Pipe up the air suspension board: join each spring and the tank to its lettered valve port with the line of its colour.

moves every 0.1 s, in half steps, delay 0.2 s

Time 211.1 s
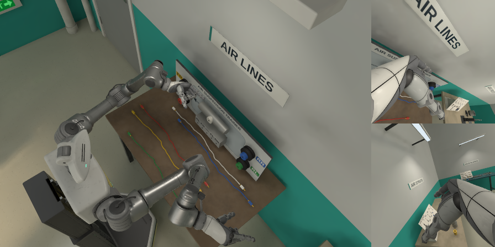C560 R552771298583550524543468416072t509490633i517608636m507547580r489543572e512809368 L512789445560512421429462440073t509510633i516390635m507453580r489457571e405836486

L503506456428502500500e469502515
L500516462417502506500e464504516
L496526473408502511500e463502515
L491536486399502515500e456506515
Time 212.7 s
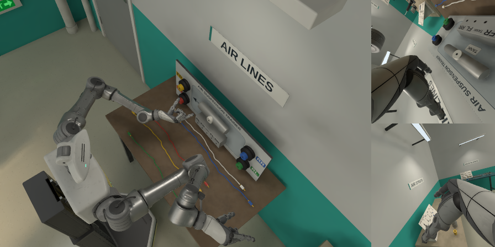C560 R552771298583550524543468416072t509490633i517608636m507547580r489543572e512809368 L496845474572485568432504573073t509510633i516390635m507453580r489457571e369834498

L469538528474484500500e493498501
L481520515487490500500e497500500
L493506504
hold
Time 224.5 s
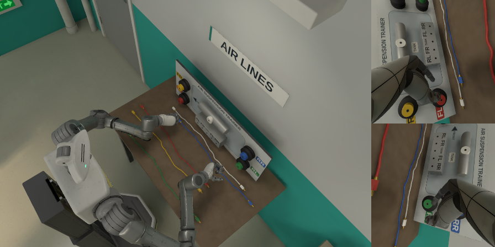C560 R559890385578560484520501598020t514526634i516576636m507547581r489544572e499870285 L483892486506561579400498509020t514475634i516425635m507453581r490457571e374879467

R579540454498536494500e497512525 L525542521506466501500
R577540455498534494500 L526542520506468501500
R577542455498534494500 L525542521506468501500
R575544457498536494500 L524542519504466499500
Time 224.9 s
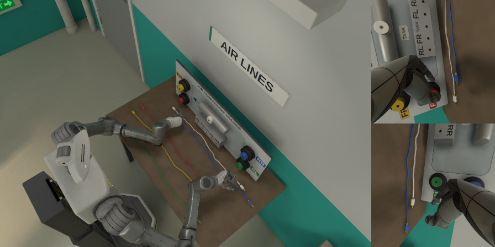C560 R574898375574558465542502591020t514526634i516576636m507547581r489544572e498873290 L488900490487558581401498486020t514475634i516425635m507453581r490457571e386882458

R571546460498534494500 L520542518504468499500
R565546465499530496500 L517540515504470499500
R547538475499524496500 L512530511504478499500
R527524483499516496500 L505520506503486500500
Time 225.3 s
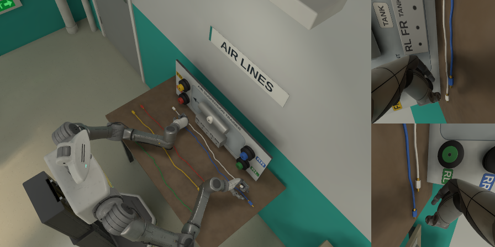C560 R591909365564555446564502577020t514526634i516576636m507547581r489544572e498875300 L492910494468555577408499462020t514475634i516425635m507453581r490457571e400881450

R512510493500508497500 L501508504502492499500
hold
L497498500
hold
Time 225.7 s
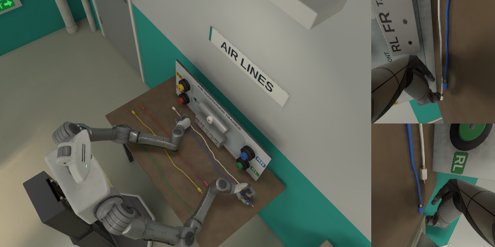C560 R596914362559554439572501570020t514526634i516576636m507547581r489544572e498875304 L494914496460554574412500453020t514475634i516425635m507453581r490457571e404880448

hold
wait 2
R497496503 L497500503
hold
hold
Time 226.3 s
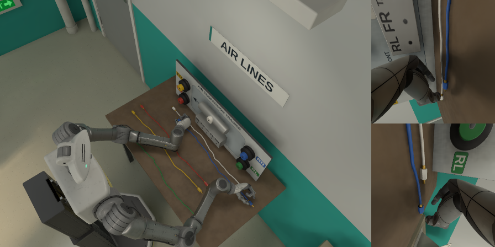C560 R596914362559554440571500570020t514526634i516576636m507547581r489544572e498875304 L494914496460554574412500453020t514475634i516425635m507453581r490457571e404880448

R497498500
hold
R497502500500498500500t501504500i500496500 L497502500t500497500i500503500
R497510500500496500500t501508499i501493499m500500499r500500499 L494512499t501495500i500504500
R497520500500494500500t502525493i503477493m500500497r500500497 L494520499i500504500
R498526501500492500500t500501500i499498500m500501500r500499500 L496524501t500499500i500501500
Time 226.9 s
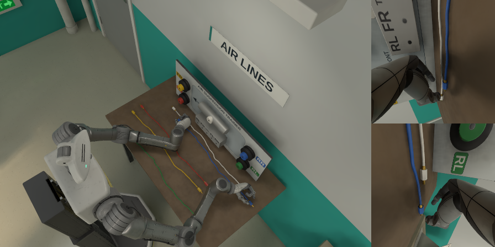C560 R596915362560554441570501571015t515529634i517573636m507547580r489544571e498876304 L493915496460554574412500453016t515472634i516427635m507453581r490457571e404880447

R498524501t500511497i501489497m500500499r500500499 L497524500500498500500t501488497i502512497m500500498r500500499
R498518501t498487503i498511503m500500502r500500502 L498520501t500500501i500501500m500500499r499500500
R499518498t498490502r500500501 L503516503t500495499i500505499
R500516500t498490502i499510502 L503516503t502480493i503519493m500500498r500500498
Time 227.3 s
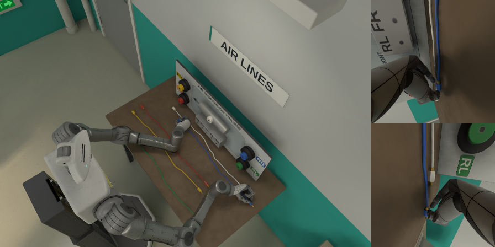C560 R596920362562554442568501573001t517538633i517562633m507547579r489543570e497877304 L493920496459554574412500452006t516465633i517434634m507453580r490457571e405881446

R500514500t499495501 L501514502t500502500i500497501m500500501r501500500
R499520498t500501500i499506502 L500520500t499504501i499495502
R500522500i499506502 L500524500i499493502
Ri499506502 L500524500t499506502i499492502
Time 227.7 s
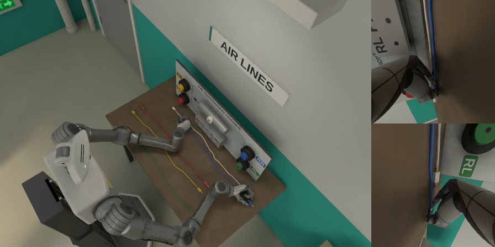C560 R596921362562553443568500574014t515527635i517568634m507547581r489543571e496877305 L494921496460553575412500452004t516465633i517436634m507453579r490457570e407880445

Rt501503499 Li499491502
Rt501504499i500508502 Lt499507502i499490502
Ri499508502 Li499490502
Rt501507500i500501501 Lt500503501i500499502
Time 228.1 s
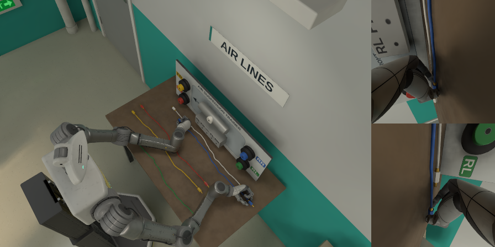C560 R596921362563553443568499574014t515527635i516568635m507547581r489543571e496877306 L494921496460552575412500452006t516466634i517434635m507453580r490457571e407880445

Ri500498501 Li500503500
Ri500497501 Lt500501500i501506500
Rt502509499i501496500 Li501508499
Rt502510499i501495500
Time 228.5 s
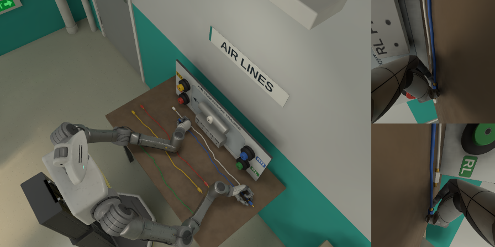C560 R596921362563553443568499574012t515529635i517566635m507547581r489543571e496877306 L494921496460552575412501453008t516467634i516432636m507453580r490457571e407880445

R500524497i501495500 Li501509499
Rt502510499i501494500 Li501510499
Rt502511499i501493500
Ri501491499 Li502510498
